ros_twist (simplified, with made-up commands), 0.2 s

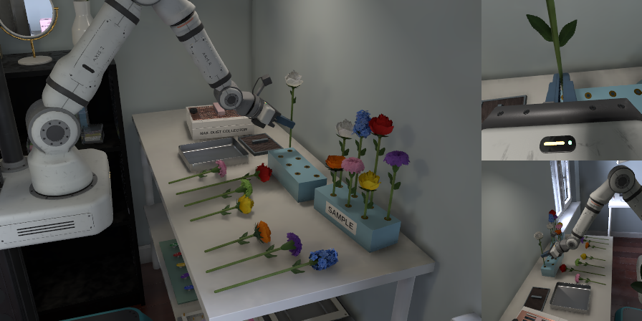R 712 89 154, 87 5 -50, 5 -100 -1, 4. Camera 207 -1132 660, 25 87 -43, 96 -28 -1

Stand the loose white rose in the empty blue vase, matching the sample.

twist: {linear: {x: 0.001, y: 0.001, z: -0.020}, angular: {x: 0.00, y: 0.00, z: 0.00}}
gripper: {position: 0.000}
